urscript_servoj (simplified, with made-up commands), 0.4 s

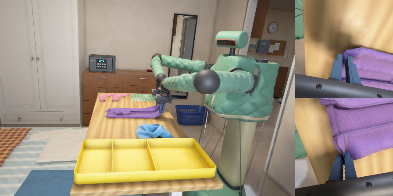R joints 97 43 -106 130 -98 72 -2, 575 -74 56, 7 11 -99, 100 1 8, 6. L joints 99 41 -108 130 83 -71 -1, 576 72 57, 7 -9 -99, 100 0 7, 9. Torso joints 617. Base. Camera 916 1414 546, -16 -95 -28, -99 15 7
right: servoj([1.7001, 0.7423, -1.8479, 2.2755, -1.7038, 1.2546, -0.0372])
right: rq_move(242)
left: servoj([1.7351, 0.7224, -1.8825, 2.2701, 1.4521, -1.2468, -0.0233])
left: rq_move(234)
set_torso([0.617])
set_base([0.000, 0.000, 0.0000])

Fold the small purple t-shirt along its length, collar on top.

right: servoj([1.7561, 0.7376, -1.7976, 2.1990, -1.5606, 1.2964, -0.1310])
right: rq_move(240)
left: servoj([1.7885, 0.7222, -1.8305, 2.1936, 1.5965, -1.2900, -0.1244])
left: rq_move(236)
set_base([0.000, 0.000, 0.0001])
